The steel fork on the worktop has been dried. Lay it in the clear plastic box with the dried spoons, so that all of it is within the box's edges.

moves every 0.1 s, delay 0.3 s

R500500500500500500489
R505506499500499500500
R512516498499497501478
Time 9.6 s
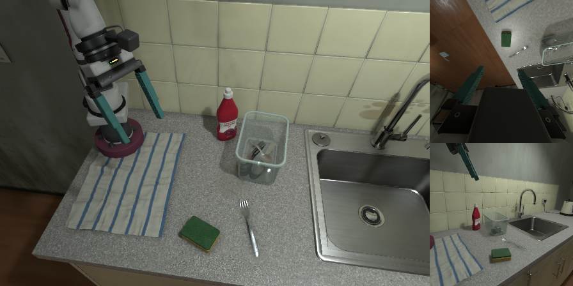C549 R466598343532590471561504579080

R517523498498492503500
R519526498496486504490
R518525498496483505500
R516521498496482505489
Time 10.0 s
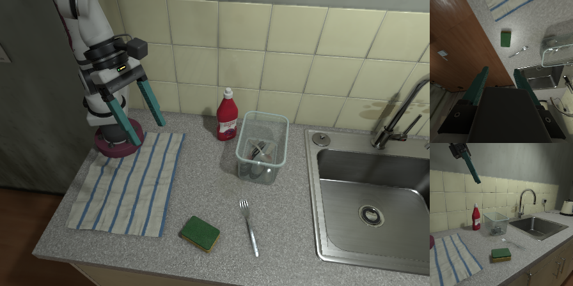C549 R470604342532590471556507582058

R515519499495482505500
R515519499495482505489
R514519498495482505500
R514519498496482505500
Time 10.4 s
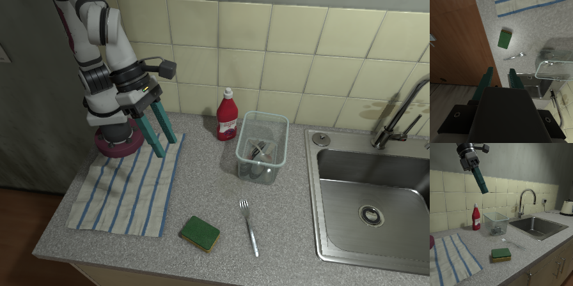C549 R477614341532591474532516593037

R514519499496482505500
R514518499495482505500
R514518498495482504500
R514518498496481504500
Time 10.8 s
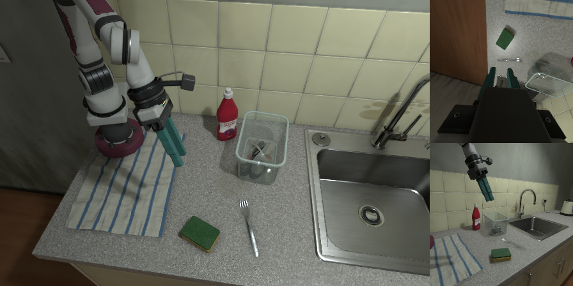C549 R484622341531592476504524597026

R514519499496482504500
R514519499496482504500
R514519499496482504500
R514519498496482504500
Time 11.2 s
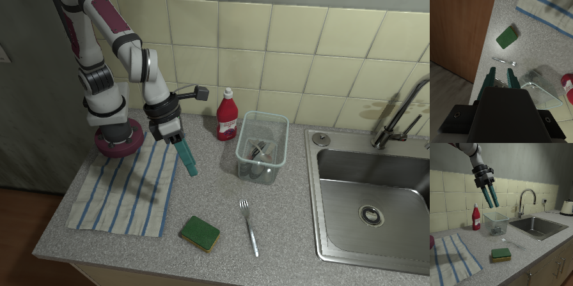C549 R490631340531593479476529592026

R514518498495482503500
R514518499495481503500
R514519499496481504500
R514519498496482504500
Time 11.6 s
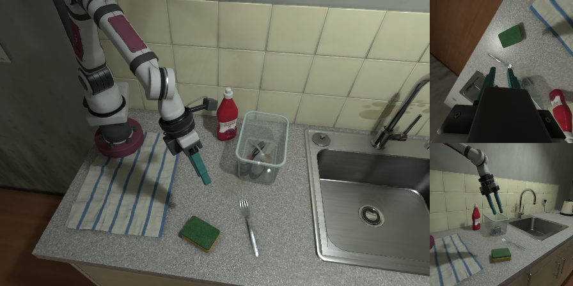C549 R496639339530593481450533580026

R514518498496482503500
R514518499496482503500
R514519499496482503500
R514519498496481502500
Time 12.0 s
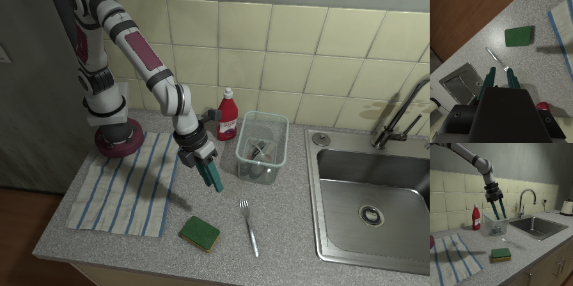C549 R502647339530594484428533561026

R514519498496481502500
R514519499495482503500
R513519499495482503500
R513519498496481502500
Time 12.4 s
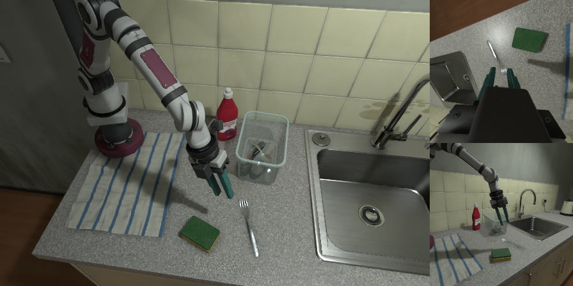C549 R508656338530595487413533536026

R514520498496481502500
R514521499496482502500
R515525498496483502500
R518531497497484501500
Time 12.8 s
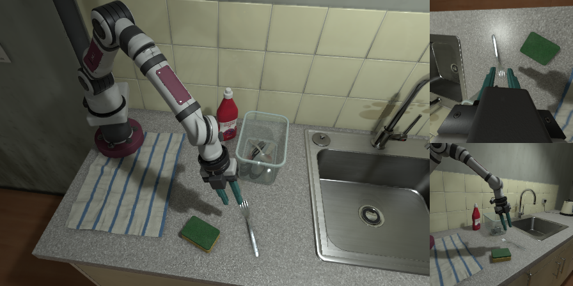C549 R514664337529595489405530508026

R516529497498489500500
R511522498
R506512499499499500500
R502505499
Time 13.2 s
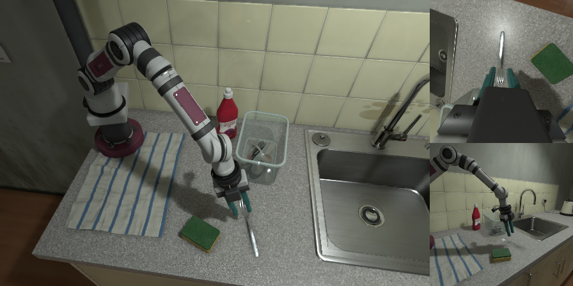C549 R521675337529595491405528486026

hold
hold
R500500500
R502508499
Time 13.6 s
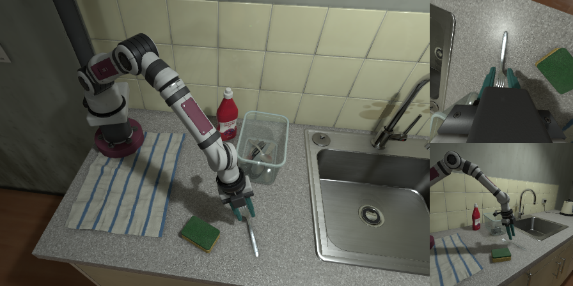C549 R523680336529595491405527484026

R505516498
R507520498
R507522498
R505518498
R503513499500500499474
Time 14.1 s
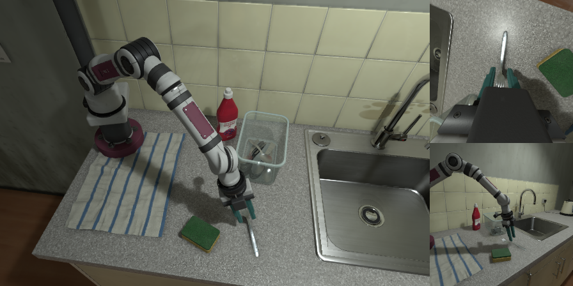C549 R524683336529595491405527484026

R502507499
R501503499
hold
R500501500
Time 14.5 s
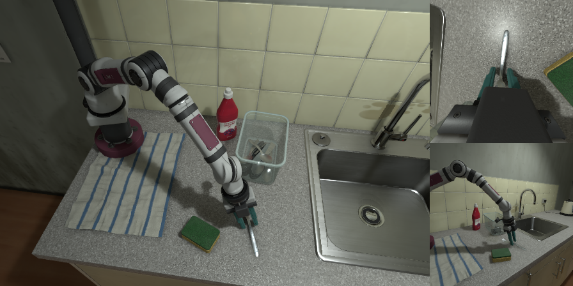C549 R526691335529595491405528484025

hold
hold
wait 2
R500490500
R500478500
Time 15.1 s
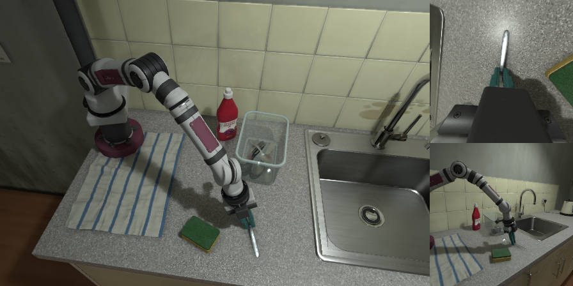C549 R526692335530595491405528484007

R500464500500501501500
R500454499500502501500
R500449501499505500500
R501448505499507500500
R503450513499507501500
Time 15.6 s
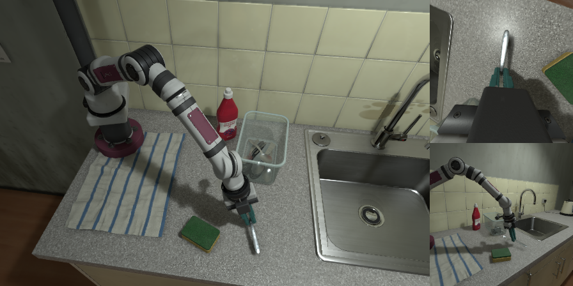C549 R526680335529595490405528485007

R504455523499507501500
R506464533499508500500
R508473542499508500500
R509484548499508501500
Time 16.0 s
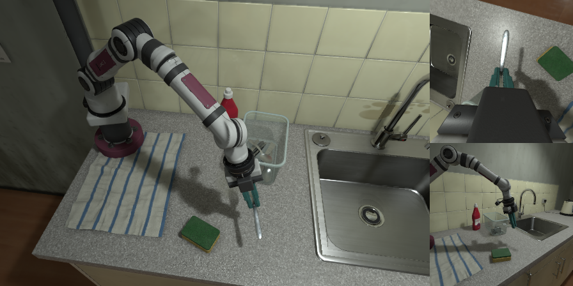C549 R527658339528595486404527493007

R509493551499508500500
R510497552499508500500
R510499552500508500500
R510502552500507500500
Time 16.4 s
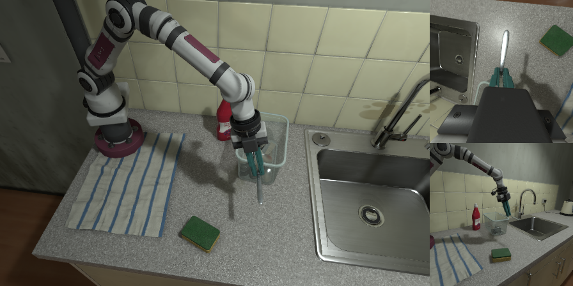C549 R530648357526595480404527504007

R510503552500507499500
R509504550500505499500
R508506546
R506509534
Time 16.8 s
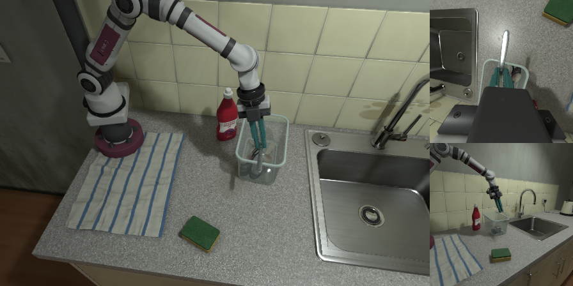C549 R534648379523594475405527515007

R504510520
R502506509
R501502503500500500500
hold
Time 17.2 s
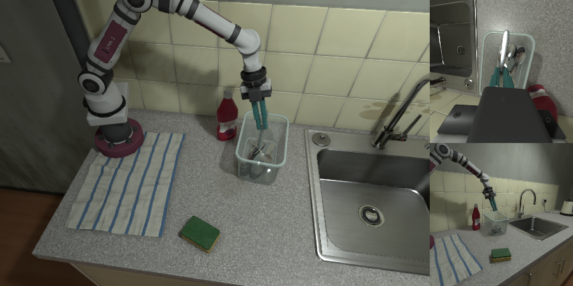C549 R537651396523594474406528518007

hold
R500510500500499501500
R500521500
R500533499499497502500
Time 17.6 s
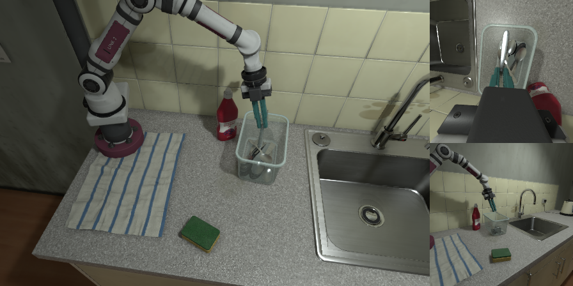C549 R538652397523594474406528518007

R501541499499495503500
R501544500499495503500
R500541500
R500531500500499500500
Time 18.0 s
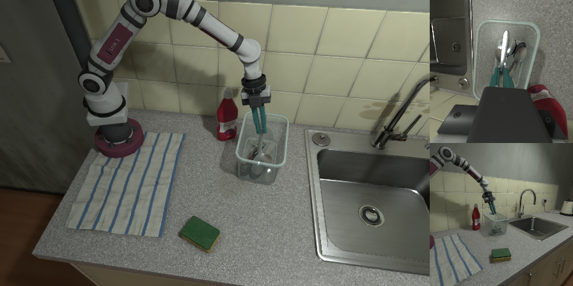C549 R538663397521594474404525514007

R499521500
R499514500
R500510500
R500506500
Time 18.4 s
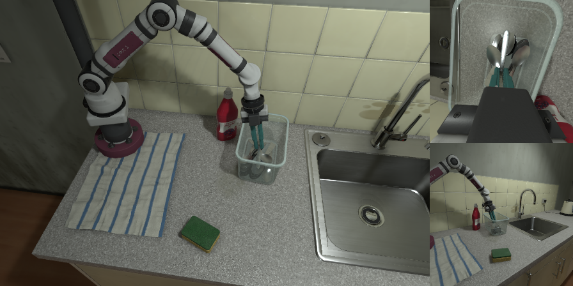C549 R538678397520594474403523511007

hold
R500500500
hold
R500500500500500500512
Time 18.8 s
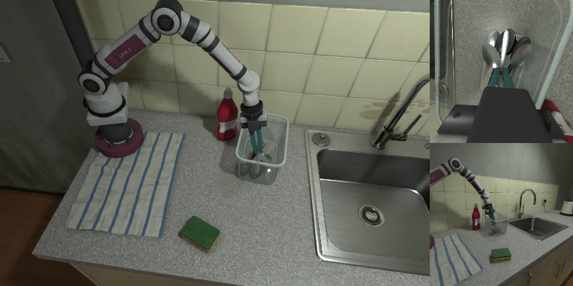C549 R538682397520594474403524511007

hold
hold
hold
hold
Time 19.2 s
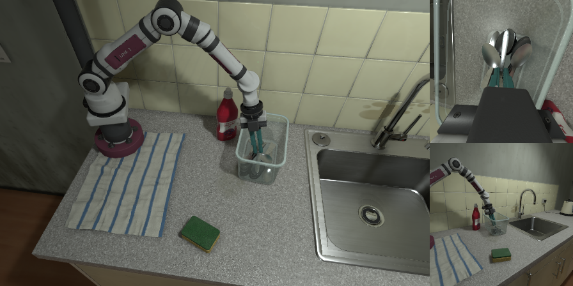C549 R538682397520594474403524511007

hold
R500493500
R500484500500500501510
R501473500
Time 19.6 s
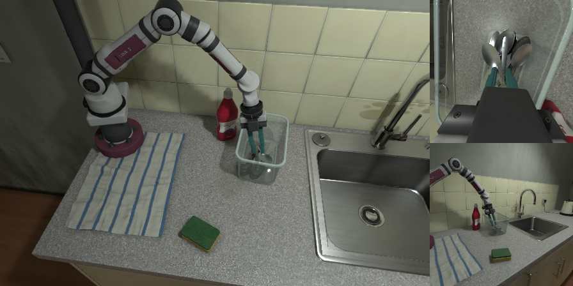C549 R538682397520594474403524511019

R501465500500500500520
R500460500
R500457500500500500511
R500457500
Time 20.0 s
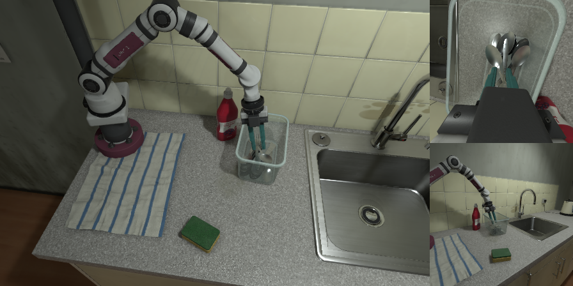C549 R538674397520595474403523511035

R500460500
R500469500
R500480500
R501490500
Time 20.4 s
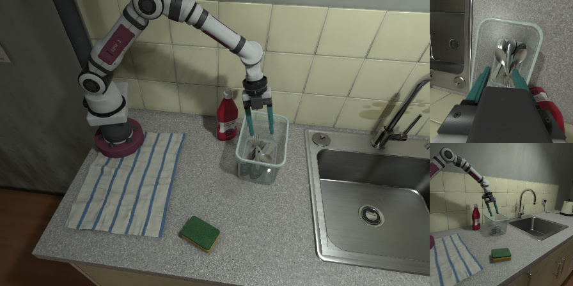C549 R538655397520595474403524511050

hold
hold
hold
hold
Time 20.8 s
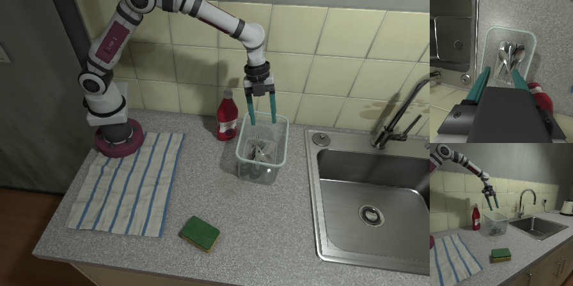C549 R538647397520595474403523511050

hold
hold
hold
hold
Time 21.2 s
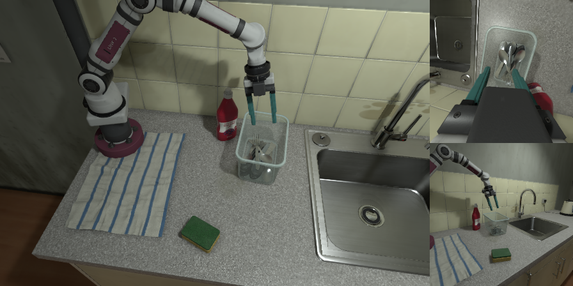C549 R538648397520595474403523511050

hold
hold
hold
hold
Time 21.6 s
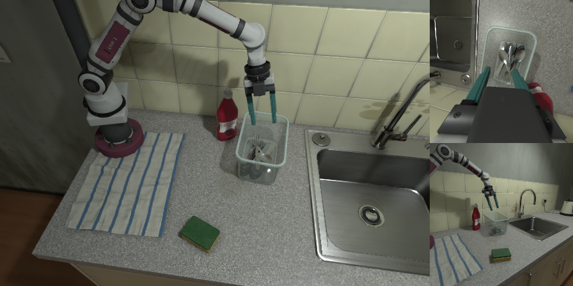C549 R538648397520595474403523511050

done
